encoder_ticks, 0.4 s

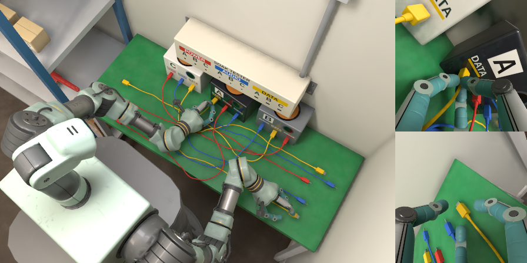R joints 9 8 -19 87 1 -127 -40, 411 -367 41, 8 -82 -57, -6 57 -82, 44, tips 0 -30 147, 26 15 147, -26 15 146. L joints 41 20 -101 79 -14 -83 -40, 563 87 48, 95 -2 -30, 30 0 95, 4, tips 0 7 142, 9 -6 146, -10 -7 146. Torso joints 485. Base. Camera 60 -323 1372, 27 26 -93, 63 -77 -3
2147,2138,1830,3035,2054,602,1598,44,0,-30,147,26,15,147,-26,15,146,2510,2273,902,2950,1884,1107,1597,4,0,7,142,9,-6,146,-10,-7,146,485,0,0,2048

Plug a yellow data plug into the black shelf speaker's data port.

2145,2120,1818,3017,2032,601,1618,44,0,-30,147,27,15,147,-26,15,146,2485,2293,924,3023,1905,1038,1580,46,0,31,146,28,-16,146,-26,-15,147,485,0,0,2048
